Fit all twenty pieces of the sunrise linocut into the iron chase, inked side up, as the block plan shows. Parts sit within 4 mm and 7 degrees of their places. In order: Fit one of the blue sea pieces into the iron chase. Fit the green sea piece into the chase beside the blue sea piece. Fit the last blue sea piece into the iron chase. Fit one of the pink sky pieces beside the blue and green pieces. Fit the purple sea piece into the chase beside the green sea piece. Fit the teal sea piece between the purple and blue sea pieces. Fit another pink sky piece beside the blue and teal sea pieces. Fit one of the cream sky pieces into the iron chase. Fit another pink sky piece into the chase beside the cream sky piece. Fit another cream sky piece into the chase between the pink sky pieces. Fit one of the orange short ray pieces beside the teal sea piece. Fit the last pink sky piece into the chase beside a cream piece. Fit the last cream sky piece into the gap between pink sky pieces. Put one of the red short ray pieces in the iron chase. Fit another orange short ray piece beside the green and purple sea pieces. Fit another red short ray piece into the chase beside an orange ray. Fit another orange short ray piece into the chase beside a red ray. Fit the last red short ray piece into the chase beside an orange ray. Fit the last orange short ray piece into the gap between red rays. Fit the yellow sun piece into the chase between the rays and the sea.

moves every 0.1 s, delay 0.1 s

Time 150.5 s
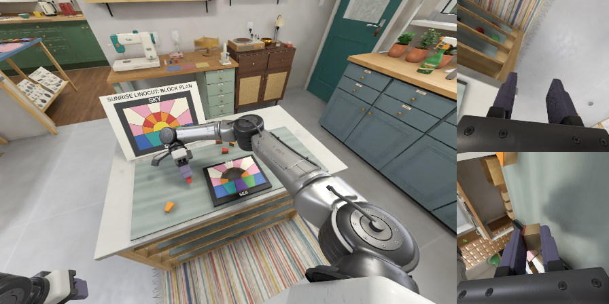C547 R458635337538558428473582551022e518587352 L405629247500600500423500436042e403583165 E440547

R500508501
R500504500500500500500
R500502500
hold
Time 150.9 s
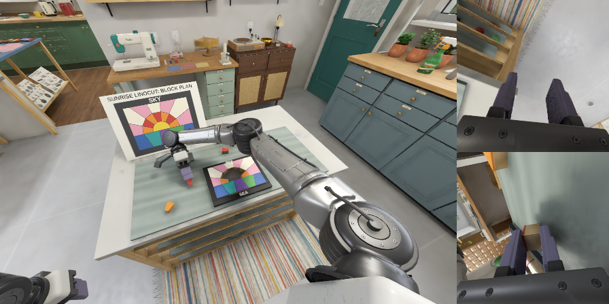C547 R458638337537556425475583550022e517590351 L405629247500600500423500436042e403584165 E440547

hold
hold
R500500500500500500514
R500501500500500500505
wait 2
R500500500
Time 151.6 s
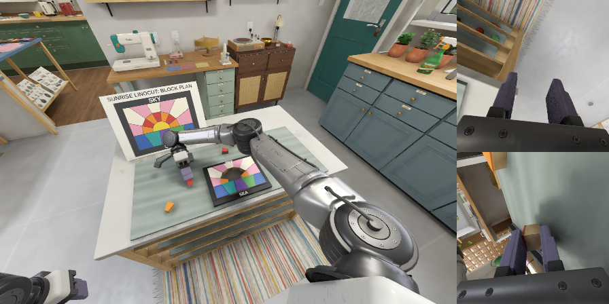C547 R458638337537556425475583550026e517590351 L405629247500600500423500436042e403584165 E440547

hold
R499499502
R498499504
R497499507
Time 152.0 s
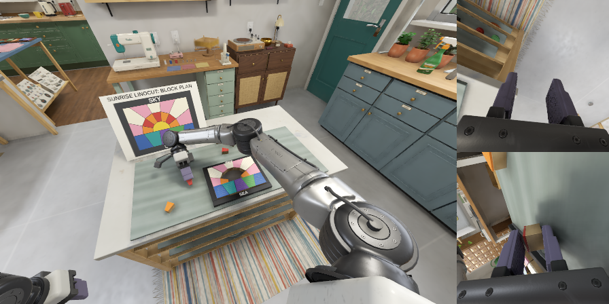C547 R458638337537556425475583550027e517590351 L405629247500600500423500436042e403583165 E440547

R495499511
R494495511
R495491508
R498486505
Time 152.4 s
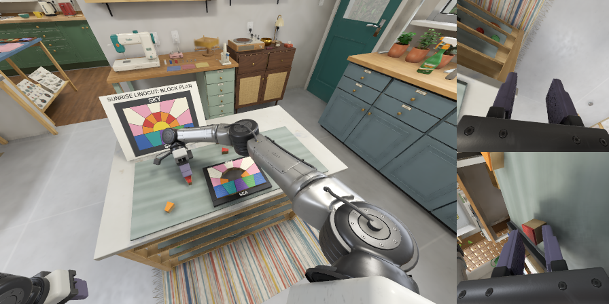C547 R456637341537556425475583550027e514590350 L405629247500600500423500436042e403583165 E440547

R499482502
R500484500
R500492500
hold
